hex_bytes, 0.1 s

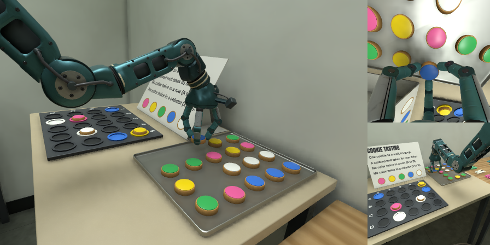R 58 248 593, 0 100 0, -95 0 -33, 40, tips 0 -27 152, 25 15 152, -24 14 152. Base. Camera 296, 2 33 94, 100 -5 0

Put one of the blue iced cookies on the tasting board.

7DC83D7CD800800800D49800800800800800800800800800800800800
